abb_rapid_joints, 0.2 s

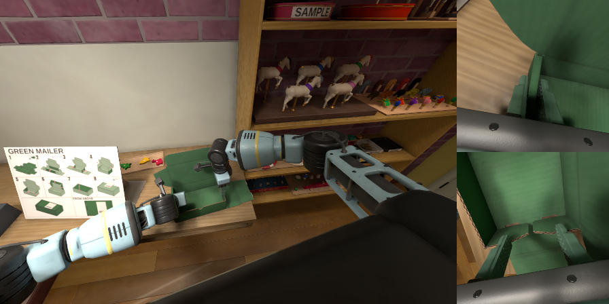R joints 89 23 -98 80 79 -74 -31, 508 -115 72, 2 1 -100, 100 0 2, 63. L joints 71 25 -93 94 16 -69 86, 540 89 39, 68 -1 -73, -1 -100 0, 15. Torso joints 498. Base. Camera 117 -24 630, 71 -23 -66, -30 -95 0
T_ROB_R: MoveAbsJ [89.2,23.1,-98.2,80.2,79.4,-74.2,-30.5], vmax, fine, tool0;
T_ROB_R: g_MoveTo 63.0;
T_ROB_L: MoveAbsJ [70.8,24.9,-92.5,93.8,15.6,-68.7,85.9], vmax, fine, tool0;
T_ROB_L: g_MoveTo 14.9;
Set_torso [497.7];
Set_base [0.0,0.0,0.0];

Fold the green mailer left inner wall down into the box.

T_ROB_R: MoveAbsJ [88.3,22.8,-98.6,79.1,79.2,-73.5,-31.5], vmax, fine, tool0;
T_ROB_R: g_MoveTo 63.7;
T_ROB_L: MoveAbsJ [71.1,24.4,-92.6,93.4,15.4,-69.2,85.8], vmax, fine, tool0;
T_ROB_L: g_MoveTo 9.9;
Set_torso [496.7];
